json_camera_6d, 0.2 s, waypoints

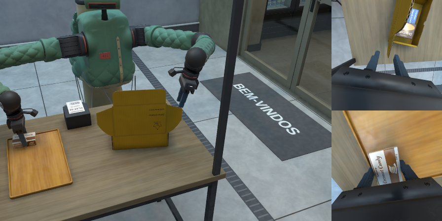R -654 129 1639, 8 82 57, 31 52 -80, 69. L 64 -38 1523, -28 83 48, -12 -52 84, 40. Base. Camera 1036, 2 -84 -54
{"right": {"position": [-0.654, 0.129, 1.639], "rotation": [0.948, -0.237, 0.211, 0.307, 0.521, -0.797], "gripper": 0.069}, "left": {"position": [0.064, -0.038, 1.523], "rotation": [-0.952, -0.178, -0.249, -0.123, -0.524, 0.843], "gripper": 0.040}, "base": [0.000, 0.000, 0.000]}

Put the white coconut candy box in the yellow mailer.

{"right": {"position": [-0.648, 0.105, 1.624], "rotation": [0.955, -0.227, 0.192, 0.286, 0.525, -0.802], "gripper": 0.067}, "left": {"position": [0.063, -0.038, 1.523], "rotation": [-0.952, -0.178, -0.249, -0.123, -0.523, 0.843], "gripper": 0.040}, "base": [0.000, 0.000, 0.000]}
